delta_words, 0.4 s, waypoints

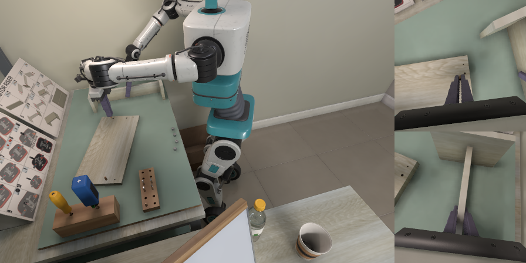R -442 735 1110, -33 94 -9, -27 0 96, 16. L -470 695 878, 1 100 0, -1 0 100, 6. Base. Camera 1534, -3 69 72, 100 4 0

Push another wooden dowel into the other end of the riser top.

R left 1 tipnear 1 close 16 L left 12 down 1 away 17 tipleft 1 close 6 B500500500
